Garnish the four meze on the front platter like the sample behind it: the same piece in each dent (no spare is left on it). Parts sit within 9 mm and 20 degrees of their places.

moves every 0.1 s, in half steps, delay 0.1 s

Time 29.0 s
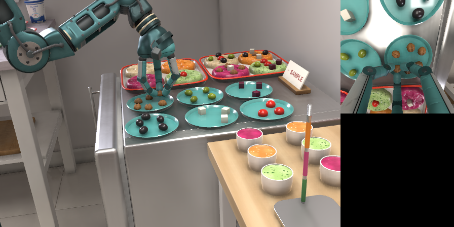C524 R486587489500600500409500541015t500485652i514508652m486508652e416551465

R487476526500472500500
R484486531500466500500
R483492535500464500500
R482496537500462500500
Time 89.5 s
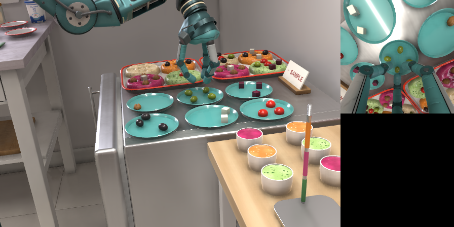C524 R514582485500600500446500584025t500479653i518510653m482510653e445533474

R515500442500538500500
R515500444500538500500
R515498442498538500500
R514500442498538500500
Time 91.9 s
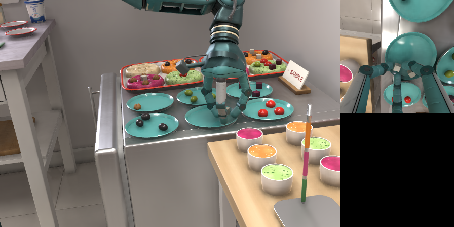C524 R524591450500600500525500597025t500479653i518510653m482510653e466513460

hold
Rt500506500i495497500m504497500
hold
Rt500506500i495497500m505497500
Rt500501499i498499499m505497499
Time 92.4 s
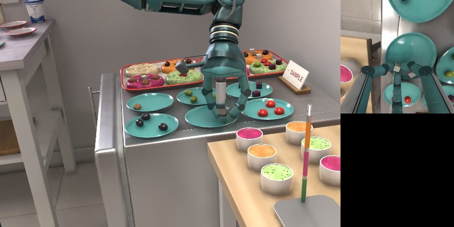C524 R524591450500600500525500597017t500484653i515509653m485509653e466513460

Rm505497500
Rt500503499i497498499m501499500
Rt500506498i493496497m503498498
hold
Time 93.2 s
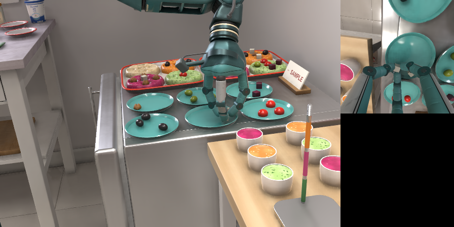C524 R524588450500600500525500597014t500485653i514508653m488507652e464516460

R489472537500484500500
R485478556500474500500
R482484572500468500500
R480492580500464498500
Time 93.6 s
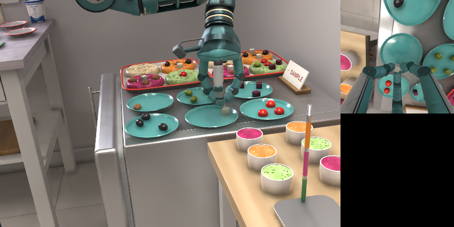C524 R521583459501600500511500599014t500485653i514508653m488507652e457524465

R479496584500462498500
R479498584500462500500
R479500586500462500500
R479502586500462498500
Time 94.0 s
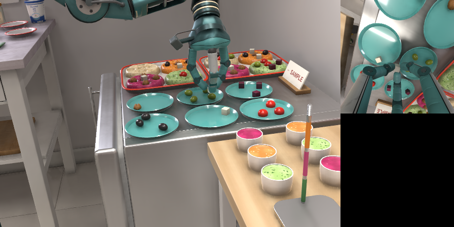C524 R517582476501600500484500599014t500485653i514508653m488507652e451528473

R479500586500462498500
R479498584500462498500
R479500584500462498500
R479500584500462498500
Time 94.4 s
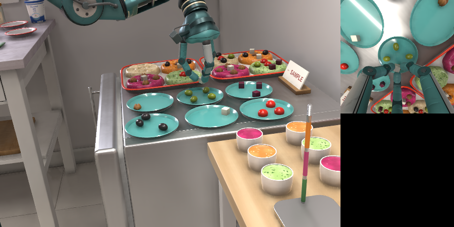C524 R513582494503600500457501590014t500485653i514508653m488507652e445531480

R479500586502460500500
R479500586502460500500
R481500584500462498500
R481500584500462498500
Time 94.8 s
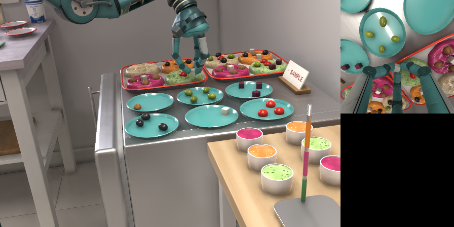C524 R508582513503600501433501574014t500485653i514508653m488507652e441530487

R479500584500462498500
R479500584500462498500
R479498586502462498500
R479498586502462498500
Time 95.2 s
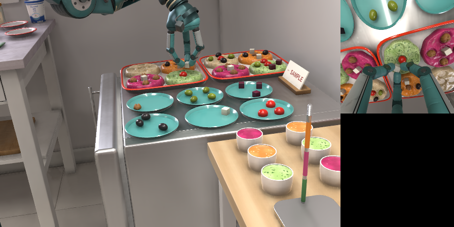C524 R504582530504600502415502553014t500485653i514508653m488507652e438527495

R479500584500462498500
R479500586500462498500
R480500580500464500500
R481500574500466500500
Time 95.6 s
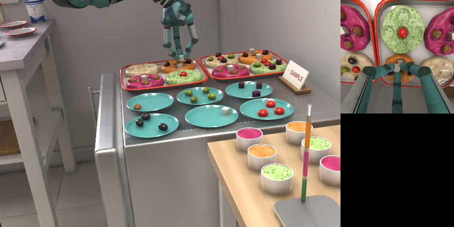C524 R500582549504600503404503527014t500485653i514508653m488507652e437521503

R486500560502472498500
R490500543502480498500i494495497m503499499
R494500521502490500500
R496500507
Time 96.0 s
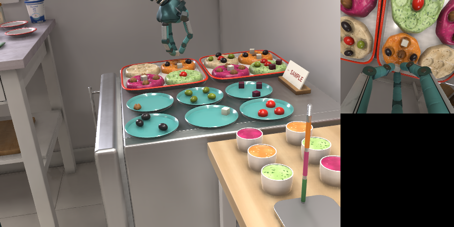C524 R497582560504600503400503509014t500485653i514508653m488507652e437516508

R500500502
hold
hold
R500514500
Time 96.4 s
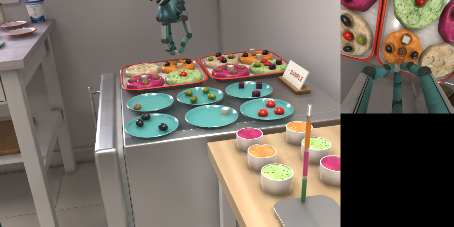C524 R497582561503600504400503508014t500485653i514508653m487507652e437516508

R500528500
R500528500
R500518500
R500508500500500498500
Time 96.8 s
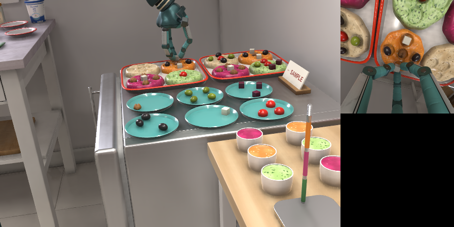C524 R497587561503600504400503509014t500485653i514508653m487507652e438513510

hold
hold
hold
R500502498t500503499i496496498
Rt500501500i498499500m501500500
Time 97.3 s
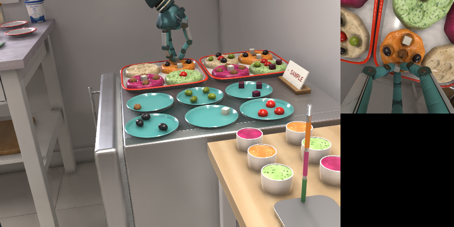C524 R496587561504600504400504509014t500485653i514508653m487507652e437513509

R500502500t500499500i501500500m499500500
R500498500t500499500i501501500m499501500
R500484500t500498500i502501500m498501500
R500472498t500498500i502501500m497501500
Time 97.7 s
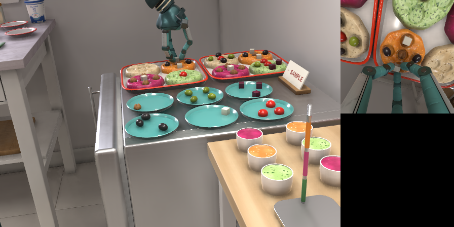C524 R496587560504600504400503509017t500483653i516509654m486508652e437514509

R501472486500502500500t500496500i503502500m496502500
R503484466500504502500i502501499
R507492442500510502500
R511494423498514502500t500499499
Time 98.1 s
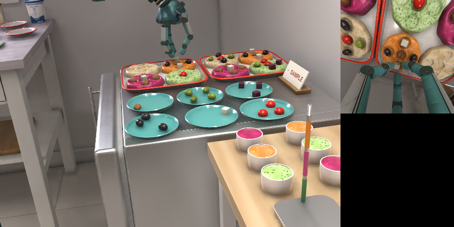C524 R497583556503600504401503511024t500480653i518510653m483510652e436522503

R512496407498516502500
R511498400498516502500
R512500398498516502500
R512500398498518502500
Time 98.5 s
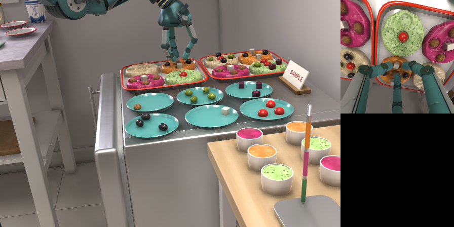C524 R499582536503600502402502522025t500479652i518511653m482510652e434533491

R514500399499518504500
R514500399497518504500
R514500399498516502500
R511502400498516502500
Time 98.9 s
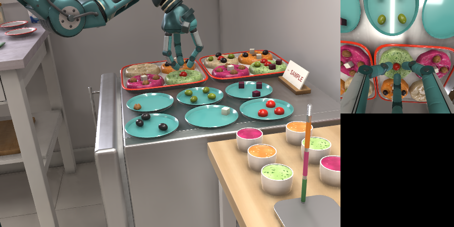C524 R502582515501600501406501535025t500479652i518511653m482510652e433539480

R510504406498516502500
R510506416498514502500
R508510438498510502500
R503512462498508502500
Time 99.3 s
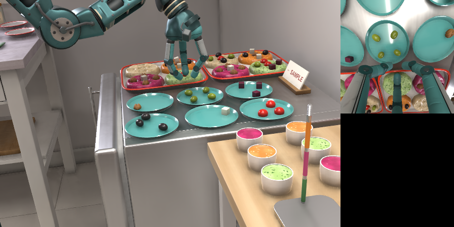C524 R504583496500600501410500544025t500479652i518511653m482510652e432542472

R503508482
hold
R500500500
hold
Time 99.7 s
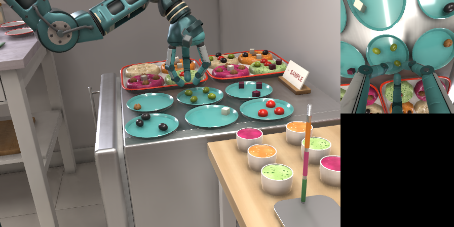C524 R505584492500600500412500547025t500479652i518511653m482510652e432543471

R500502500
R500522502500504500500
R500540502502506500500
R500538502502506500500
R500526500
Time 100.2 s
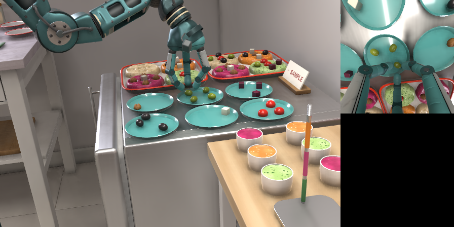C524 R505590492500600500413500549025t500479652i518511653m482510652e432543471

hold
R500504500
R500500500
hold
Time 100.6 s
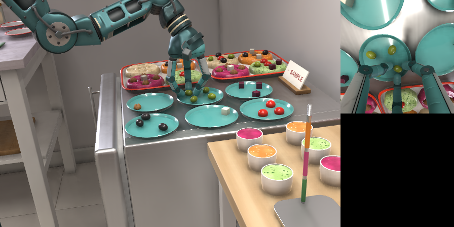C524 R505592492500600501413500550025t500479652i518510653m482510652e431543471

Rt500502500i497498500m502499500
Rt500504500i495497500m504498500
Rt500504500
Rt500504500i495497500m504497500
Rt500504500i495497500m505497500
Rt500502499i496498498m503498498
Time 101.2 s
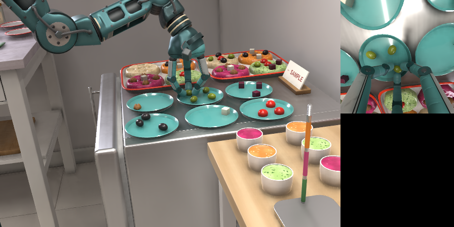C524 R505592492500600501413500550017t500483653i514508653m486508653e431543471

R500498500t500502498i495497496m504498497
R500486500
R499472504i496498498
R495464517500502500500
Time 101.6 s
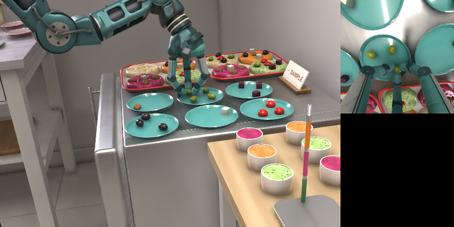C524 R505590492500600501413500550016t500483652i513508652m486508652e432543471

R486464538500506500500
R476470569498512500500
R465478593498514500500
R462490603500516500500
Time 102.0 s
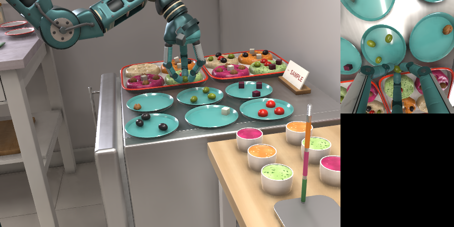C524 R501583503500600500416500555016t500483652i513508653m486508652e432540479

R465496597500516500500
R473500574500512500500
R483500548502508500500
R491500523
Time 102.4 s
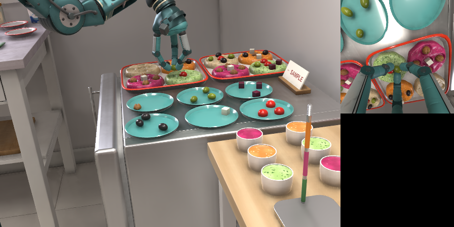C524 R494582521501600500422501563016t500483652i513508653m486508652e432536489

hold
R500500500500500502500
hold
hold
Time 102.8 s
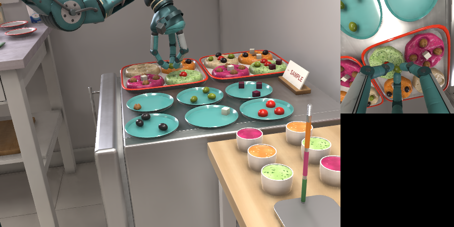C524 R494582523500600500423500564016t500483652i513508653m486508652e433535489

R500516498
R499530496
R499530496
R500518498
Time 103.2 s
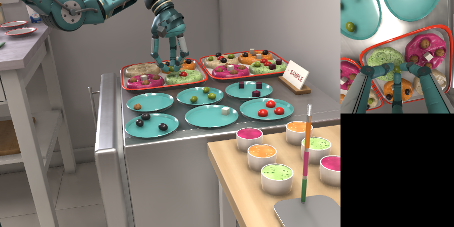C524 R494586522500600500423500564016t500483652i513508653m486508652e432536489

R500508500
hold
hold
hold
R500502500t500501500i498498499m501499499
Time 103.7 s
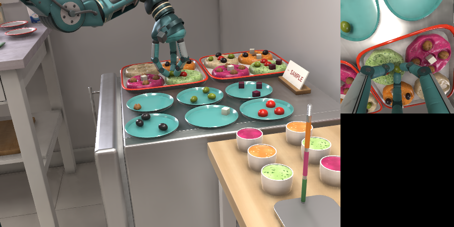C524 R494588522500600500423500564016t500483652i513508653m486508652e432536489

Rt500501500i499500500m501500500
R500502500t500499500i501501500m499500500
R500498500t500498500i502501500m499501500
R500484500t500497500i502501500m498501500
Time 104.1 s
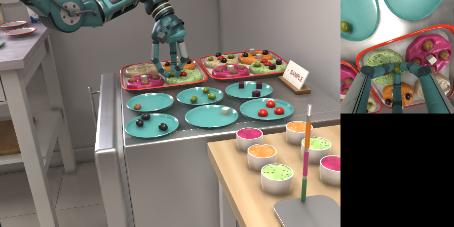C524 R494588522500600500423500564019t500482652i515509653m485509652e432536489

R500470498
R508472491500494500500t500499500i503502500m498501500
R516482481500488500500m498501500
R527490467500480500500
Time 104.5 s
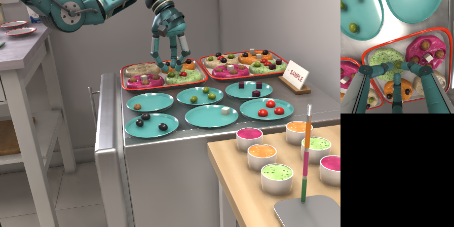C524 R495583521500600500420500560023t500480652i517510653m483510652e433536488

R538492452500472500500
R546496444500466500500
R548498440500462500500
R551500439500460498500
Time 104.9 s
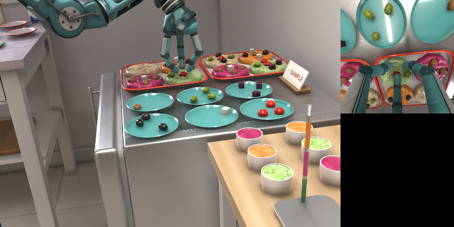C524 R504582510499600500408499540025t500480652i518511653m482510652e435538480

R550500441500462498500
R546504444500466500500
R540506451500468500500
R530510463500476498500
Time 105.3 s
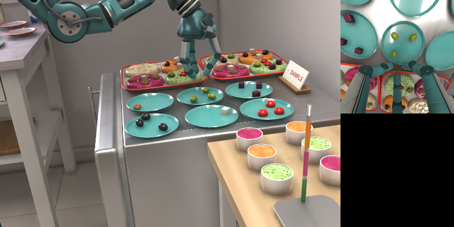C524 R514583498499600500401499515025t500480652i518511653m482510652e438539473

R519510475500486498500
R509508487500494500500
hold
hold
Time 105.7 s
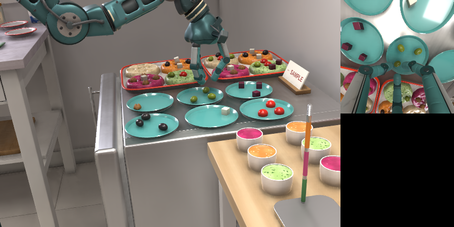C524 R517584494500600500400500508025t500480652i518511653m482510652e439539471

hold
R498522502500498500500
R498540502
R498540502
R500526502
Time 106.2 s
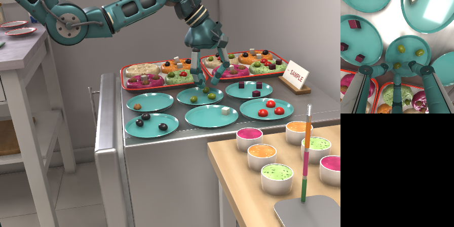C524 R516590495500600500400500507025t500480652i518511653m482510652e438539471

hold
R500504500
hold
hold
Rt500502500i497498499m502499500
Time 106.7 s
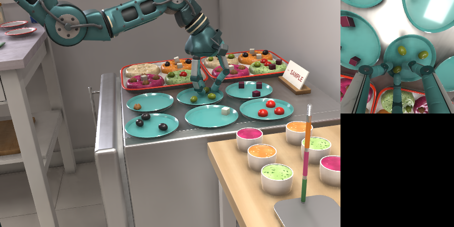C524 R516592495500600500400500508024t500480652i518510653m482510652e438539471

Rt500504500i495497499m504498500
hold
Rt500504500i496498500m504498500
Rt500504500i499499500m502499500
Rt500502499i497498498m504498498
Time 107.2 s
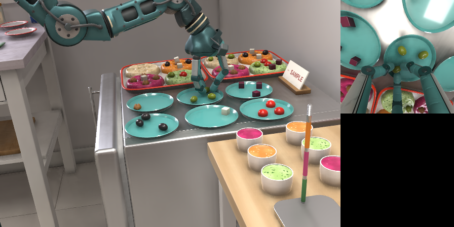C524 R516592495500600500400500508017t500484653i514508653m485509653e438539471

R500498500i496498497m505497497
R500486500
R498472502t500502499i497498499m503498498
R488464510
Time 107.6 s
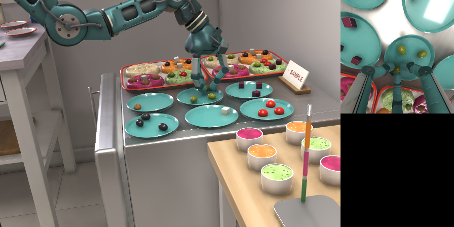C524 R516589495500600500400500508016t500484652i514508652m486508652e438539471

R475466524
R455472542
R437478559
R425486571500498500500
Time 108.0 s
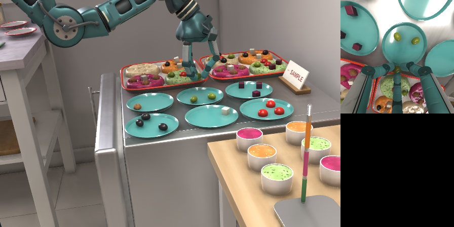C524 R508583503500600500400500508016t500484652i514508652m486508652e433541474

R420492576
R416498575
R418500576
R417502578500498502500
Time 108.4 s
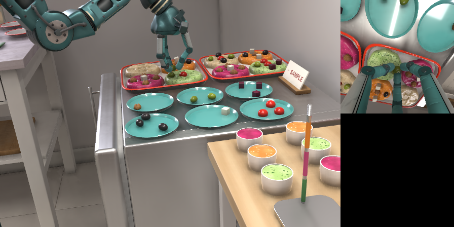C524 R490582519501600500400501507016t500484652i514508652m486508652e424544479

R419500578
R418502578
R420502576
R425502571
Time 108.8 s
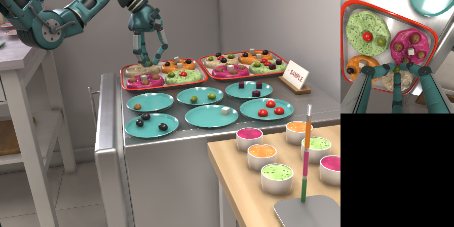C524 R473582536500600500400500506016t500484652i514508652m486508652e418544486

R433500562500498500500
R450502547
R468502530
R485500513
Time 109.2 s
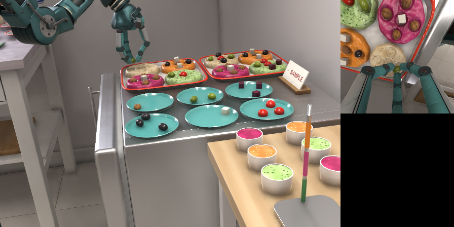C524 R462583546501600500400501505016t500484652i514508652m486508652e414542491

R495500503
R500500500
hold
R500502500
R500514498
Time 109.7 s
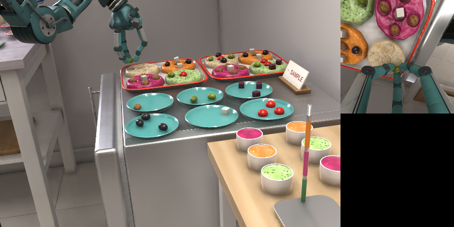C524 R461583547501600500400501505016t500484652i514508652m486508652e413542491

R499526496
R498526498
R500520498
R500510500i497497498m502498499
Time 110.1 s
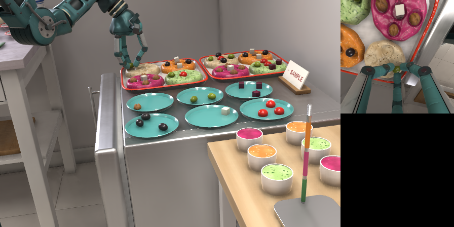C524 R461588546500600500400500505016t500484652i514508652m486508652e413543490

hold
hold
hold
R500502500t500501499i499499499m501499499
